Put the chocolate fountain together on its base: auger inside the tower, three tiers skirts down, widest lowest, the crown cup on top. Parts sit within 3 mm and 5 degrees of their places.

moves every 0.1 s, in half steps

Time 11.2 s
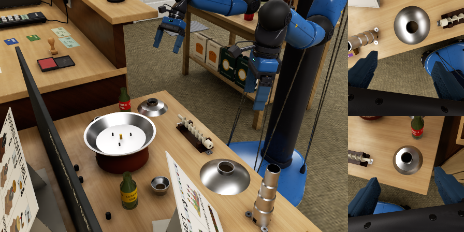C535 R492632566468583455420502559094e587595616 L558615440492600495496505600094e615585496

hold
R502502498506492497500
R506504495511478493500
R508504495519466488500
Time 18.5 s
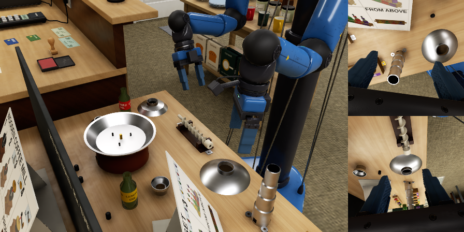C535 R520638495525587457587500550056e563600574 L542622402492600495497505600094e600590459

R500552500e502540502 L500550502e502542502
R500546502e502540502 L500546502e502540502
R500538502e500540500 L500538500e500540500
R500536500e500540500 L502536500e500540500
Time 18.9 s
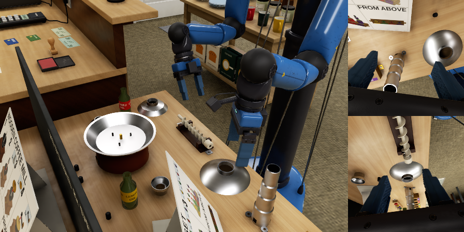C535 R520648495525587457587500550056e564609574 L542632403492600495497505600094e600599459

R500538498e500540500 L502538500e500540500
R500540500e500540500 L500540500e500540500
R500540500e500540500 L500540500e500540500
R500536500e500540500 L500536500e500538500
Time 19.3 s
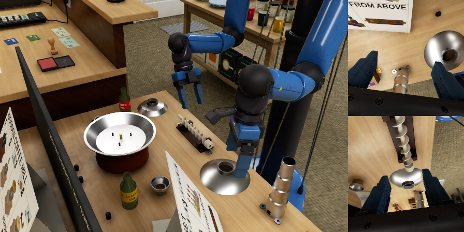C535 R520657495525587457587500550056e564618574 L542641403492600495497505600094e600608459

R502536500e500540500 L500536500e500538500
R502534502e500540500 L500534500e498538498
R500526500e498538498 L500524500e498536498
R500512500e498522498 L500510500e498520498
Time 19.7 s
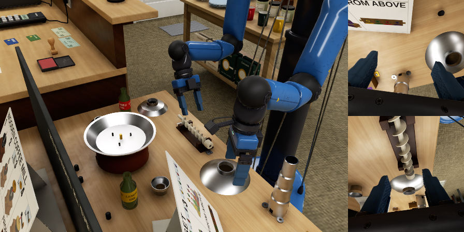C535 R520664495525587457587500549056e563627574 L542648403492600495497505600094e600617459

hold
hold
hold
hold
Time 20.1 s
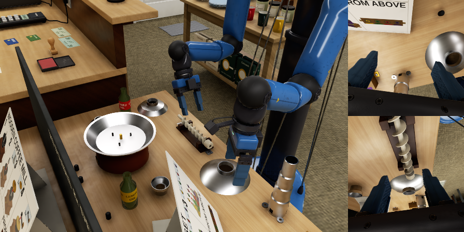C535 R520664495525587457587500550056e563627574 L542647403492600495497505600094e599617459

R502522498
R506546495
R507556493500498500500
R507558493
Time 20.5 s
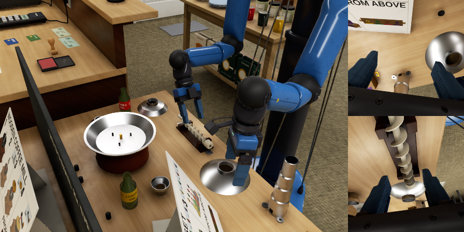C535 R522674494525587457586500551056e564627575 L542648402492600495497505600094e600617459

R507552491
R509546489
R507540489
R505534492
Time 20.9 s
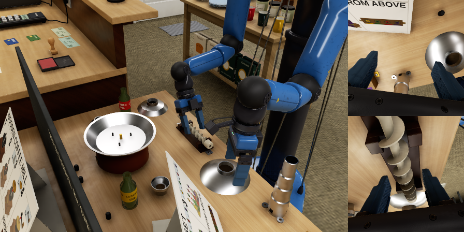C535 R523684492525587457586500551056e564627574 L542648402492600495497505600094e600617459

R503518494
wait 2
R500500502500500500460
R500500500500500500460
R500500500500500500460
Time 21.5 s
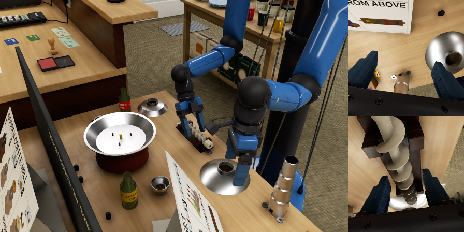C535 R523685491525587457586500550056e564627574 L542648403492600495497505600094e600617459

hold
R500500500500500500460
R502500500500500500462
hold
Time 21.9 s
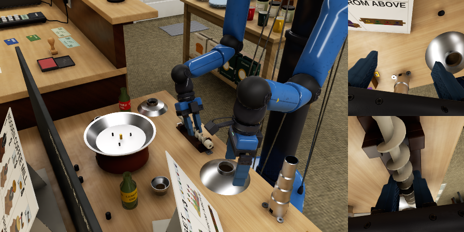C535 R523685491525587457586500550027e564627574 L542648402492600495497505600094e600617459

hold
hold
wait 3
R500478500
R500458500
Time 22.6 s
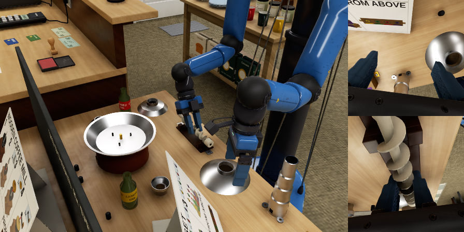C535 R523682491525587457586500550027e564627574 L542648402492600495497505600094e600617459

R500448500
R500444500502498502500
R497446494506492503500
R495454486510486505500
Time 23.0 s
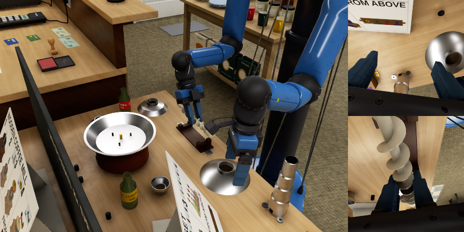C535 R523671490525589461584500554027e563627573 L542647403492600495497505600094e600617459

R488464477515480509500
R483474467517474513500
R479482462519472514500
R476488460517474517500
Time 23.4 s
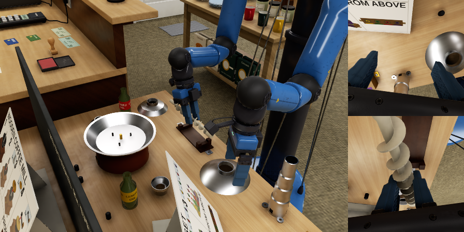C535 R519665483522595478572500569027e554625561 L542648402492600495497505600094e600617459

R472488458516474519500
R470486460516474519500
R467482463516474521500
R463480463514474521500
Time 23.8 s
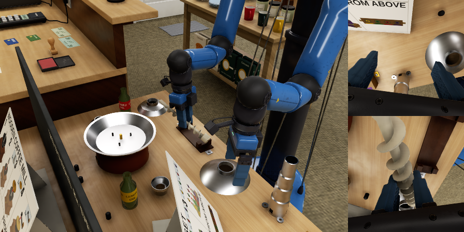C535 R512662474510599493557500582027e548620547 L542648402492600495497505600094e600617459

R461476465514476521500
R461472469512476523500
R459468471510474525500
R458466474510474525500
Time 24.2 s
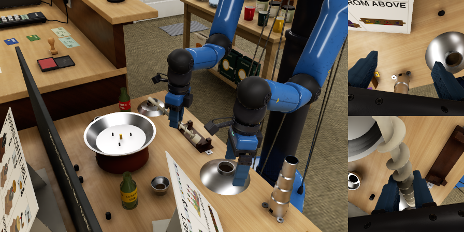C535 R503656467493600503539500592027e544615536 L542648402492600495497505600094e600617459

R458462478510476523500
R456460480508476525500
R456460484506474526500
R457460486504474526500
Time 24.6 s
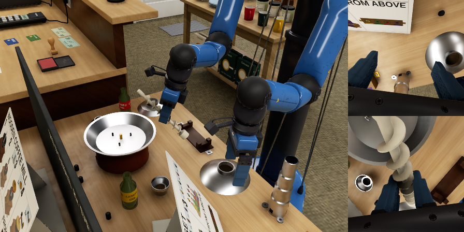C535 R493648463474596506521500598027e543611529 L542648402492600495497505600094e600617459

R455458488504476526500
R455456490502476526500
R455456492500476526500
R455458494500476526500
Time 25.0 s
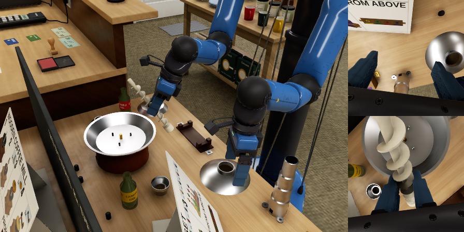C535 R483638461454589501502500600027e543610529 L542648402492600495497505600094e600617459

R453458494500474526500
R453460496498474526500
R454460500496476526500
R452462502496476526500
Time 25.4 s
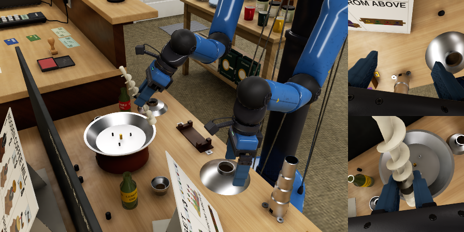C535 R472629460439578489482500598027e543612532 L542648402492600495497505600094e600617459

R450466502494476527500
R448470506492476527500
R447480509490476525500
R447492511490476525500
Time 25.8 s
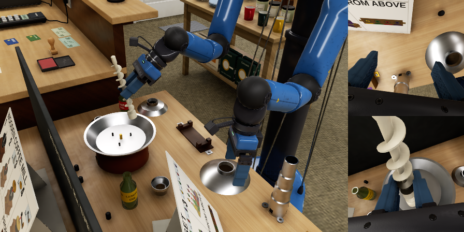C535 R460624461428564472464500593027e543616539 L542648402492600495497505600094e600617459

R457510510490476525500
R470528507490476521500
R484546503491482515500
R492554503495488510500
